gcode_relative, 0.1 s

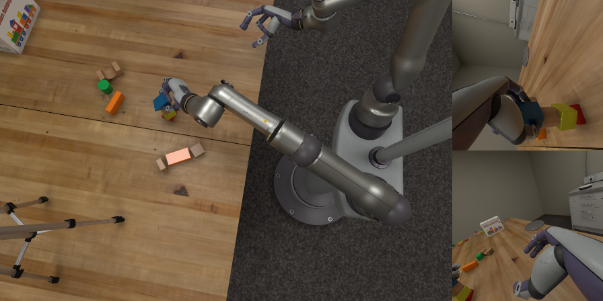R 540 -301 204, 67 47 -58, 59 -81 3, 61, tips 17 12 137, 26 90 138, 6 90 138, -11 30 88. L 800 -47 139, 69 14 -71, -28 95 -9, 40, tips 17 -24 137, 25 -81 138, 6 -81 137, -11 -28 70. Camera 528 331 1056, 4 -24 -97, -99 -14 -1

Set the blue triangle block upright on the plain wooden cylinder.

T1 G91 G1 X0.0 Y0.0 Z0.0 A0.0 B0.0 C0.0 S61.2
T2 G91 G1 X-0.3 Y0.4 Z-0.2 A0.0 B0.0 C0.0 S26.5
T2 M100 (thumb) -0.2 7.0 1.0
T2 M100 (index) 0.0 -3.0 0.0
T2 M100 (middle) 0.0 -3.0 1.0
